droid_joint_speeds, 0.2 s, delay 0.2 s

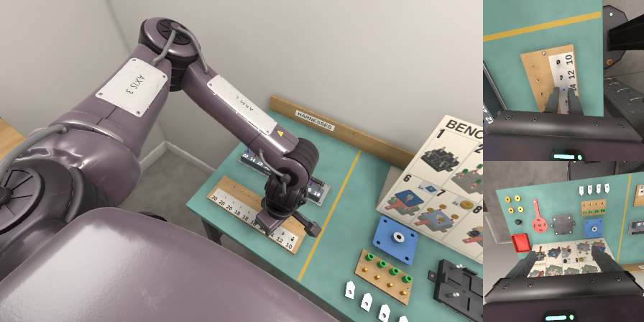R joints -25 140 23 98 -70 42 127, 482 -354 322, 0 0 -100, 0 100 0, 110. L joints 90 29 -118 116 -64 -12 -110, 347 96 22, 0 0 -100, -97 24 0, 17. Torso joints 819. Base. Head 35 54. Camera 115 40 640, 47 33 -81, 57 -82 0

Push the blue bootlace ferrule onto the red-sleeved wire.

[0.00, 0.00, 0.00, 0.00, 0.00, 0.00, 0.00, 0.00, 0.00, 0.00, 0.00, 0.00, 0.00, 0.00, 0.00, 1.00, 0.000, 0.000, 0.000, 0.00, 0.00, 0.00]
